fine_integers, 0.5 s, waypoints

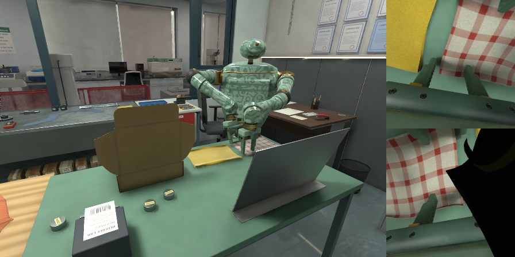R 500 -60 30, 21 23 -95, 64 -77 -5, 55. L 593 3 25, -2 1 -100, -64 77 2, 55. Base. Camera 1549 -83 475, -92 -20 -34, -22 98 1
50017,-6010,3039,-27939,-9954,-4108,5541,59313,256,2463,10558,-29421,-313,5518,0,0,0

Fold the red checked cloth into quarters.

49943,-5945,1601,-27988,-9831,-4175,5541,59313,189,1077,10441,-29501,-315,5518,-22,49,-10
